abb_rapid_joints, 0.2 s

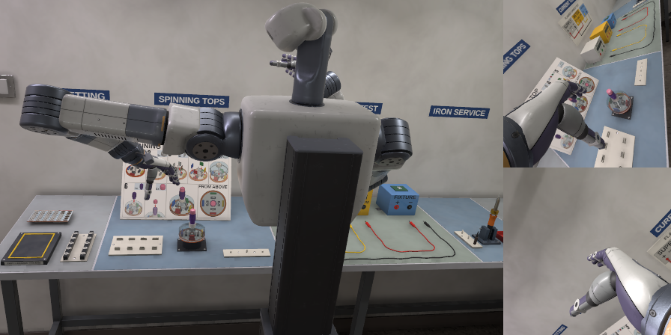R joints 51 16 -27 126 11 -66 119, 570 -32 1430, 50 86 11, 86 -51 8, 96, tips 15 -12 123, 21 106 124, 4 106 125, -13 107 122, -28 104 102. L joints 27 100 -55 121 127 -23 -57, 399 344 1024, 11 -13 -99, -65 74 -17, 96, tips 15 12 123, 21 -106 124, 4 -106 125, -13 -107 122, -28 -105 102. Torso joints 809. Base. Camera -884 260 1594, 92 -14 -35, -13 -99 8
T_ROB_R: MoveAbsJ [50.8,16.2,-27.0,126.3,10.7,-66.4,119.0], vmax, fine, tool0;
T_ROB_R: g_MoveTo 96.0;
T_ROB_R: Set_thumb [14.9,-12.0,123.1];
T_ROB_R: Set_index [21.1,105.6,124.2];
T_ROB_R: Set_middle [3.9,106.3,125.3];
T_ROB_R: Set_ring [-12.5,106.7,121.6];
T_ROB_R: Set_little [-28.1,104.4,102.2];
T_ROB_L: MoveAbsJ [27.2,99.9,-55.4,121.3,127.2,-23.4,-57.4], vmax, fine, tool0;
T_ROB_L: g_MoveTo 96.0;
T_ROB_L: Set_thumb [15.4,12.4,123.0];
T_ROB_L: Set_index [20.9,-105.5,124.0];
T_ROB_L: Set_middle [3.7,-106.3,125.5];
T_ROB_L: Set_ring [-12.5,-106.9,121.7];
T_ROB_L: Set_little [-28.2,-104.6,102.1];
Set_torso [808.8];
Set_base [0.0,0.0,0.0];

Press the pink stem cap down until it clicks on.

Stop;
